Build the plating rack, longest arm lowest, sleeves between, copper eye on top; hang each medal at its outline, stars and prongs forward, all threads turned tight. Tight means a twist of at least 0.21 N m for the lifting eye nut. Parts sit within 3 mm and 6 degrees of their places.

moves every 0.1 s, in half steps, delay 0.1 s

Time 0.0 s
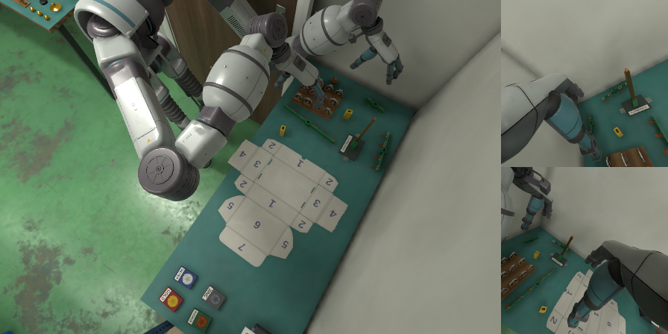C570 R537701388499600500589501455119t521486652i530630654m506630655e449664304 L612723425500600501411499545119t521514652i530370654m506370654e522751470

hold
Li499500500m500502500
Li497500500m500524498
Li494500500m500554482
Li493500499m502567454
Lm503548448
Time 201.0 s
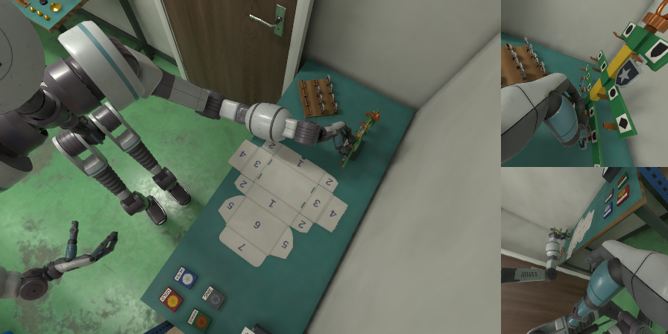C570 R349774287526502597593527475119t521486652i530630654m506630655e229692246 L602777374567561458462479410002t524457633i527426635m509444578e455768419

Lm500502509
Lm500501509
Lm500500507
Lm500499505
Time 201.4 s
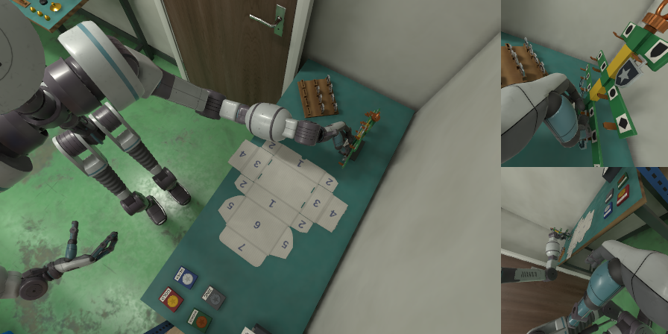C570 R349774287526502597593527475119t521486652i530630654m506630655e229692246 L602777374567561458462479410002t524459633i527425635m509446587e455768419

hold
L498498501
L490492506e494500513
L479486515t500502500i499498500e488500522
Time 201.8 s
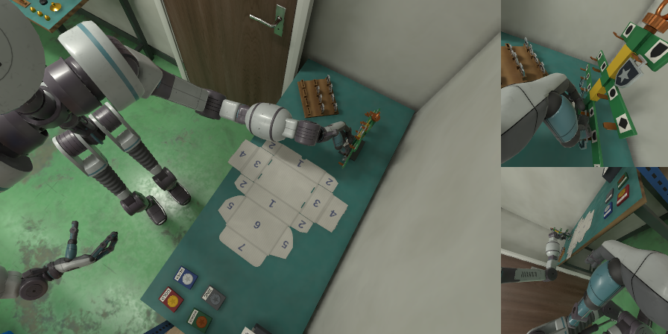C570 R349774287526502597593527475119t521486652i530630654m506630655e229692246 L602777374567561458462479410003t524459633i527425635m509446592e454768420

L466484536502496499500e474504530
L457484555502490499500e463508532
L453494576504484500500i500499500e456510532
L454500590507478500500e454510528
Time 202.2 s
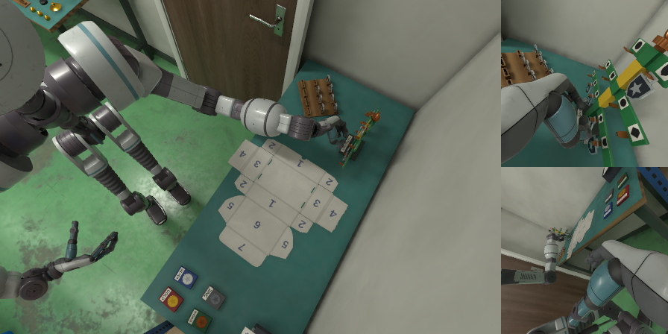C570 R349774287526502597593527475119t521486652i530630654m506630655e229692246 L596774381568561461465480408006t524460633i526423635m509446592e449769425

L454506597509474499500e453510527
L453506600509474499500e452510525
L455506601509474499500e454510524
L455506601509474499500e455508523
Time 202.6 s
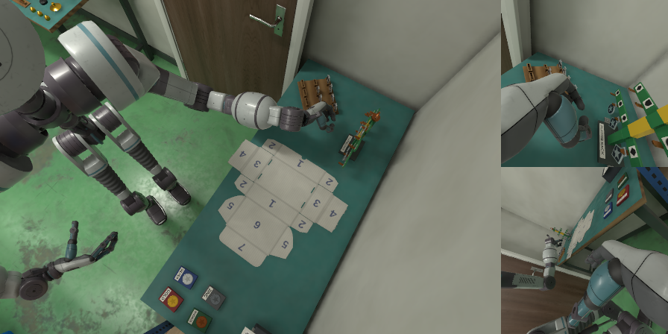C570 R349774287526502597593527475119t521486652i530630654m506630655e229692246 L586774401574563476481485403006t524461633i526423635m509446592e439771431

L453508600509474499500e457506522
L453508600509474499500e458504519
L455508601509474499500e461502517
L455506598509474499500e463502516
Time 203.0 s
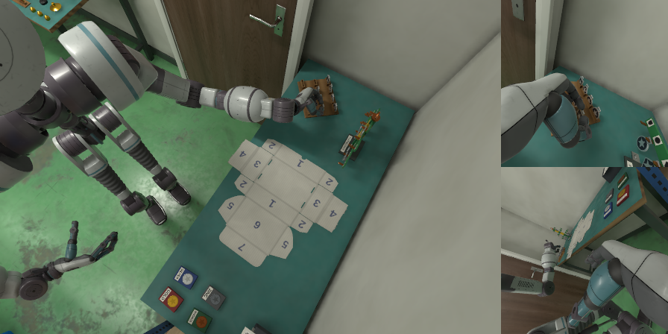C570 R349774287526502597593527475119t521486652i530630654m506630655e229692245 L576775423577563493499491400006t524461633i526423635m509446592e430772436

L458506592509474499500e468502513
L464506582507476500500e474500511
L474504561504484500500e482500509
L484504538504490500500e489500505
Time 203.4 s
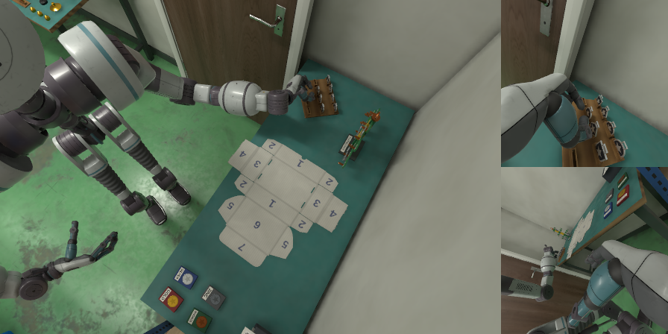C570 R349774287526502597593527475119t521486652i530630654m506630655e229692246 L567776443578562510516496401006t524461633i526423635m509446592e422772439

L492504517e496502500
Le502500499
L500500500500498500500
hold
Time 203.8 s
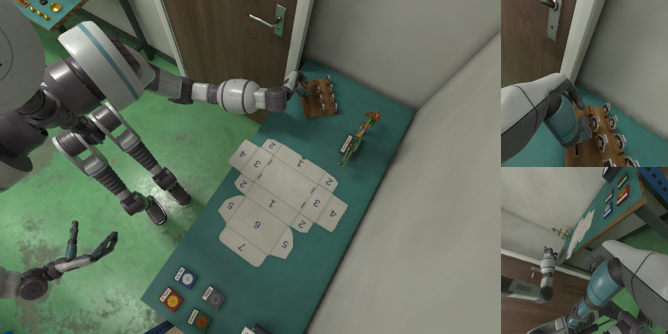C570 R349774287526502597593527475119t521486652i530630654m506630655e229692245 L564777448577562514520498402006t524461633i526423635m509445592e421773440

hold
hold
hold
L510506501503500501500
L521512503504500500500
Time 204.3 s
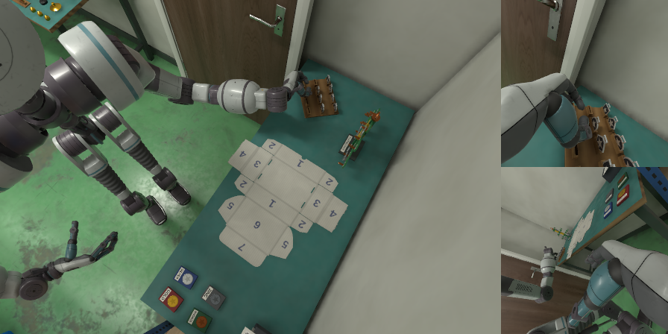C570 R349774287526502597593527475119t521486652i530630654m506630655e229692245 L565776448577562515521498402006t524461633i526423635m509445592e421773440

L534520505507500500500
L541524505508502502500
L538520505e532490502
L533514503503500501500e527492502
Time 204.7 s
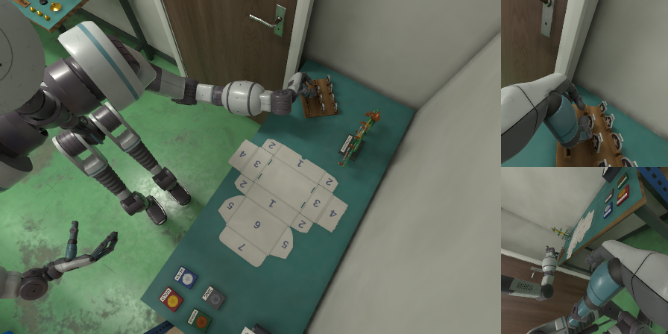C570 R349774287526502597593527475119t521486652i530630654m506630655e229692246 L571780449577562518520503402006t524461633i526423635m509446592e426772439

L525510503502500499500
L518508503
L508504502
L503502501
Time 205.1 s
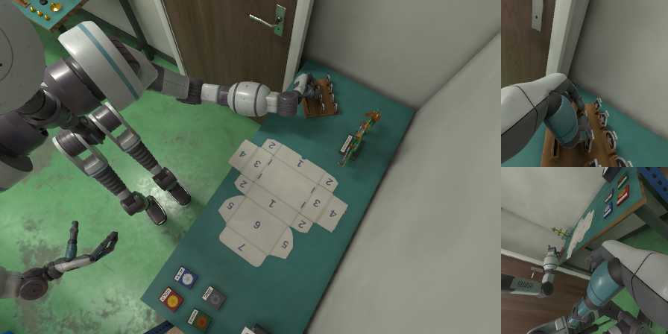C570 R349774287526502597593527475119t521486652i530630654m506630655e229692245 L577783450577561518520504402006t524461633i526423635m509446592e431771439

hold
Lt500496500i500503500
Lt500494500i500505500
Lt500495500
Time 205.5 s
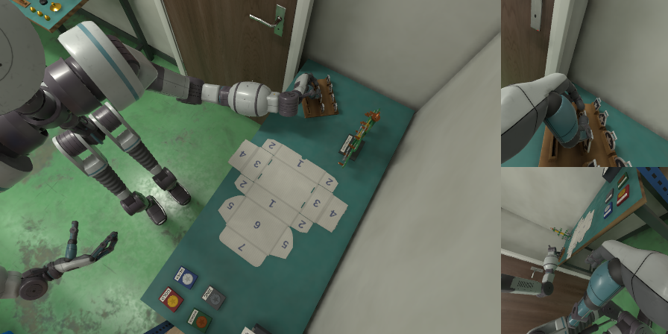C570 R349774287526502597593527475119t521486652i530630654m506630655e229692245 L577783450577561518520504402004t524459633i526424635m509446592e431771439

Lt500497500i500505500
Lt500502500i500501500
Lt500499498i500502498m500500499
Lt501497497i501503497m500500496
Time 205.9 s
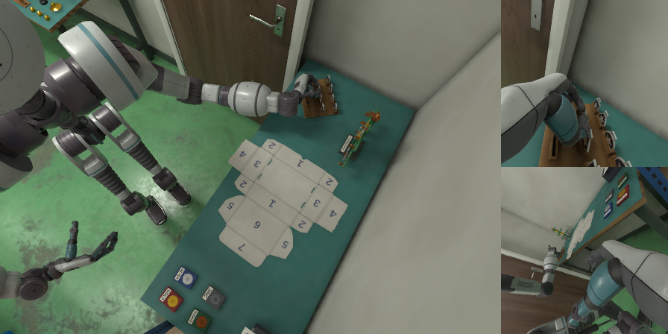C570 R349774287526502597593527475119t521486652i530630654m506630655e229692245 L577783450577561518520504402000t524457634i527428636m509446592e431771439

Lt501494497i501506497
Lt501494498i501506498m500500496
Lm500500496
Lm500500496
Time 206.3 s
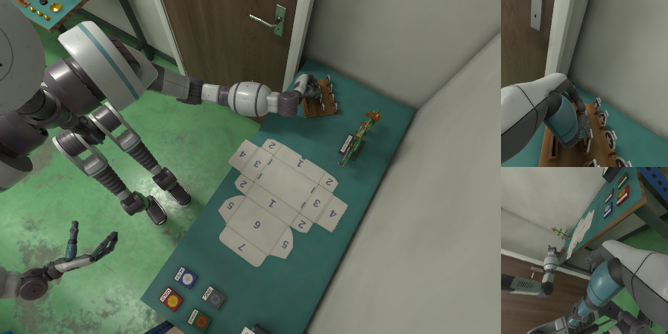C570 R349774287526502597593527475119t521486652i530630654m506630655e229692245 L577783450577561518520504402000t524457633i527428635m509445588e431771439

Lm500500496
hold
L500496500m500500496
L499486498
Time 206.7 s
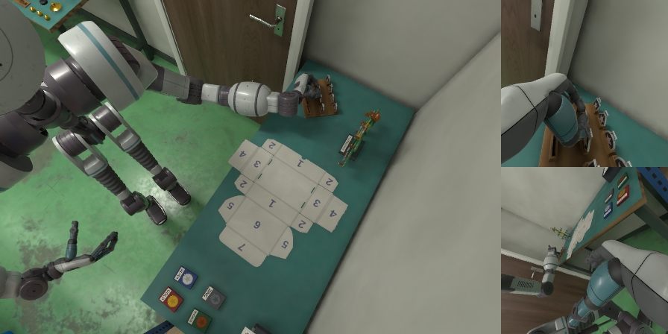C570 R349774287526502597593527475119t521486652i530630654m506630655e229692245 L577783450577561518520504402000t524457633i527428635m509445582e431771439

L502470496
L506454494500502500500m500499498
L517446485502506499500e522488510
L533442473504510495500e531484512
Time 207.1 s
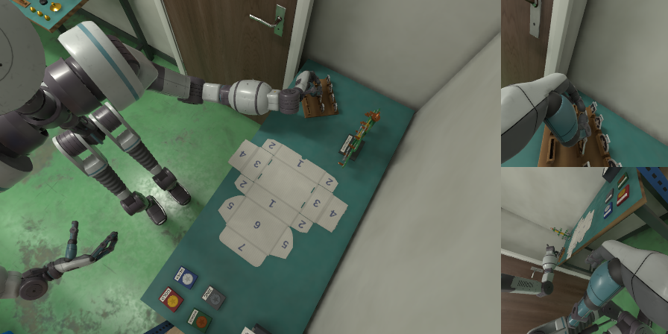C570 R349774287526502597593527475119t521486652i530630654m506630655e229692245 L578776449577561517519504402000t524457633i527428635m509445580e432770439

L547442462506514494500e540482508
L555440449506518494500e544480503
L557438436504522495500e548480501
L551438426502522496500e546480498
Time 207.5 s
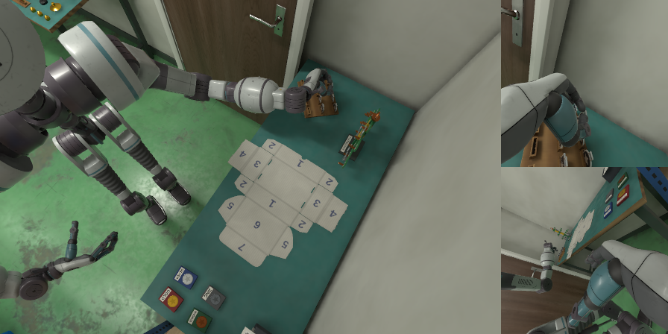C570 R349774287526502597593527475119t521486652i530630654m506630655e229692246 L588763440581558511508507401001t524457633i527428635m509444579e440766440

L541444418501522497500e543484494
L538444413497524499500e543484490
L534452411494526501500e542484488
L534448411494526501500e540482489
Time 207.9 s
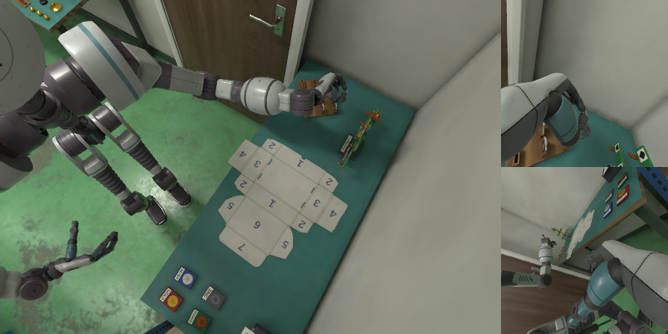C570 R349774287526502597593527475119t521486652i530630654m506630655e229692245 L597751421582557497492507401001t524457633i527428635m509444579e450763439

L530454416492528503500e537482491
L529454418489532502500e533480496
L526458428488530500500e528482499
L520466441490526499500e524484501
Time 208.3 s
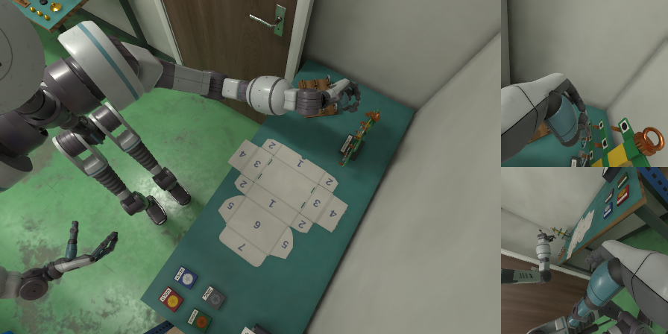C570 R349774287526502597593527475119t521486652i530630654m506630655e229692246 L604741403579557477472501404001t524457633i527428635m509444579e459759437

L513476457493520500500
L509484473496512500500
L506492487497506499500
L501498494
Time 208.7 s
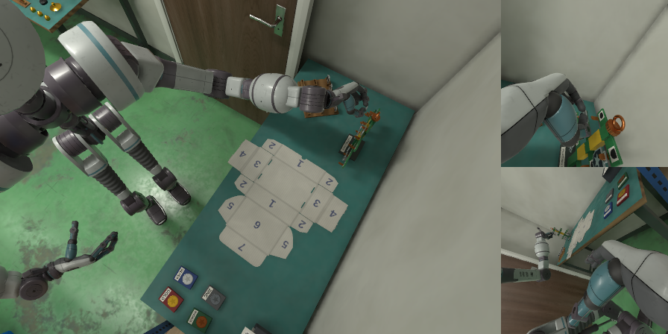C570 R349774287526502597593527475119t521486652i530630654m506630655e229692246 L607736394575556466461497408001t524457633i527428635m509444579e463756436

L499500498498502501500
hold
hold
hold
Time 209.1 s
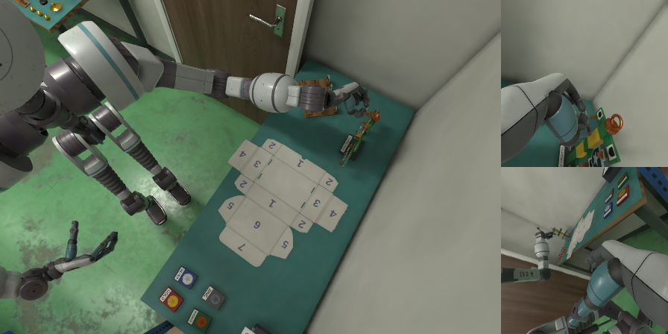C570 R349774287526502597593527475119t521486652i530630654m506630655e229692246 L607736393575556465460496409001t524457633i527428635m509444579e463756436

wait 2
L505502497503500501500
L512504493504498502500
L517504489
L518504487
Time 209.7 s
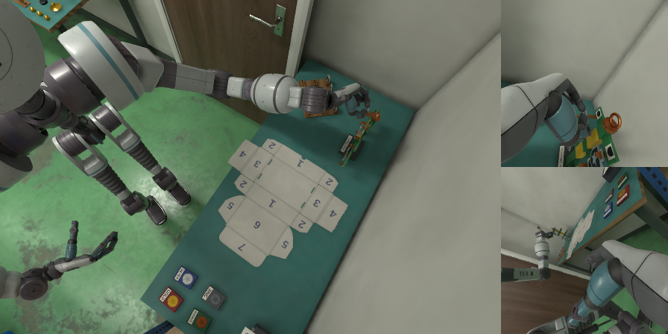C570 R349774287526502597593527475119t521486652i530630654m506630655e229692246 L608737392575557466460497408001t524457633i527428635m509444579e465755436

L516502488501500502500
L514502489
L512502493e510494496
L508506495t501495498i501504498e506496499
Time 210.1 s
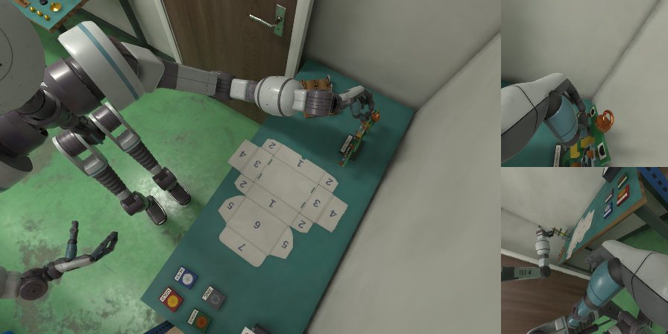C570 R349774287526502597593527475119t521486652i530630654m506630655e229692246 L612738390574558467461497408001t524457633i527428635m509444579e468754433

Lt500498499i500501499e503498501
Lt500501500i500499500
hold
Lt500502500i500499500
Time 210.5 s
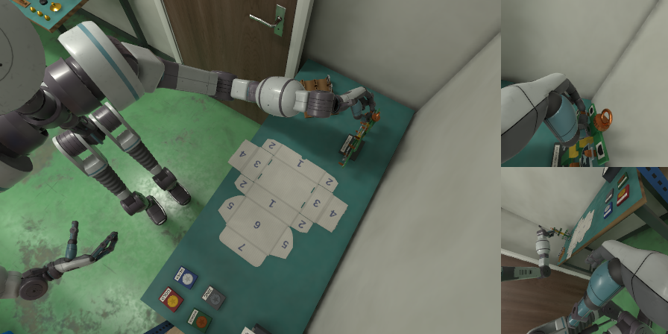C570 R349774287526502597593527475119t521486652i530630654m506630655e229692245 L612738390574558467461497408001t524457633i527428635m509444579e469754433

Li499498500m500501505
Lm500500507
Li500498500m500500507
Li500499500m499500507
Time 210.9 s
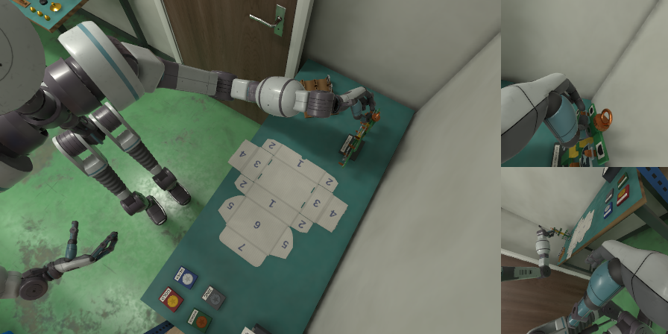C570 R349774287526502597593527475119t521486652i530630654m506630655e229692245 L612738390574558467461497408003t524459633i527425635m509445585e469754433

Lm499501506
Lm500501505
hold
L492494505m500500502
L480488513
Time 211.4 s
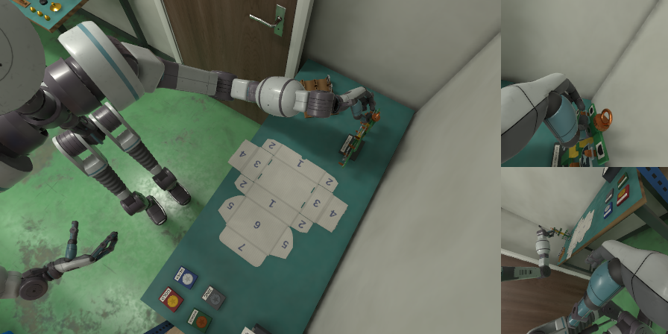C570 R349774287526502597593527475119t521486652i530630654m506630655e229692245 L612738390574558467461497408003t524459633i527425635m509446592e469754433

L465488524500496500500
L456498535500492500500t501501500i500498500e468512520
L449524543500486500500t501502500e457522517
L446546553499480503500e447530509
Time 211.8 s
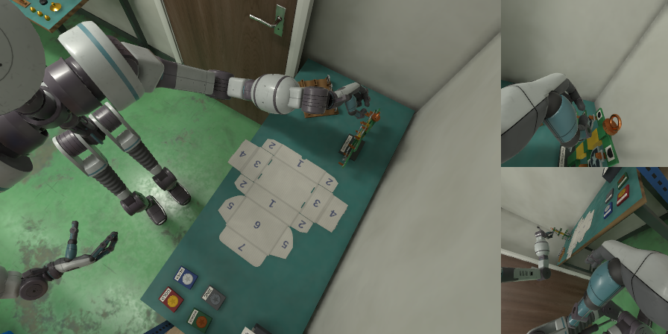C570 R349774287526502597593527475119t521486652i530630654m506630655e229692246 L606736394575558469463497407004t524459633i527424635m508446593e464756436

L442562557500476504500t500501500e441536504
L441562560501472502500e439534500
L439568561501472502500e438534499
L439566561501472502500e440532497
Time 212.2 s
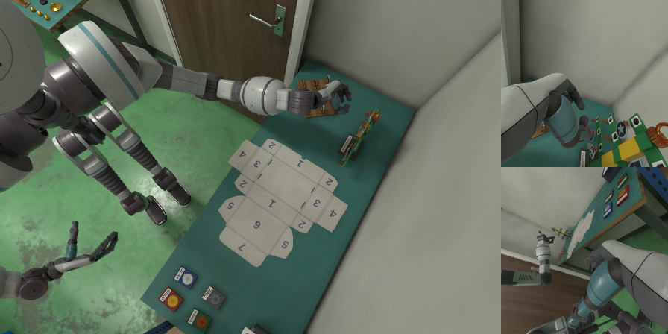C570 R349774287526502597593527475119t521486652i530630654m506630655e229692246 L594748407578559481479497402006t524461633i527423635m508446593e452763437

L439568561502472503500e441530496
L441566560502472503500e442526494
L441566560501472502500e444524493
L441566560501472502500e445522494
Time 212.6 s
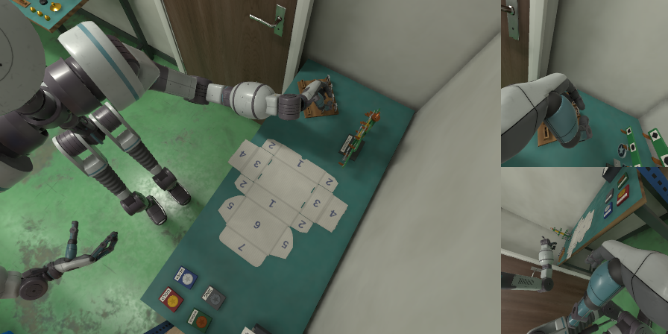C570 R349774287526502597593527475119t521486652i530630654m506630655e229692245 L581761420580560497498497400006t524461633i527423635m508446593e439769437

L445562555502474503500e451520493
L452550548502478503500e460514492
L466538536499484503500e471510492
L479524523498490501500e482506494
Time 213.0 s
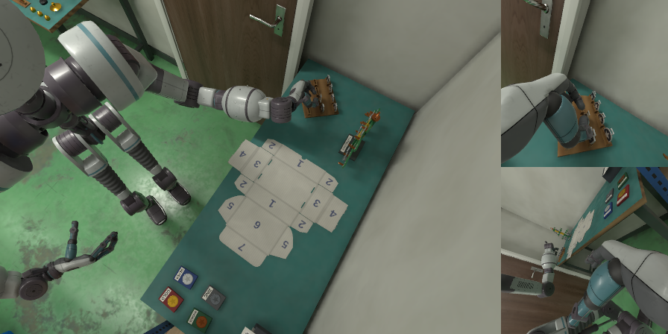C570 R349774287526502597593527475119t521486652i530630654m506630655e229692246 L569774432578561511516498401006t524461633i527423635m508446593e428773436

L490512511500494500500
hold
hold
hold
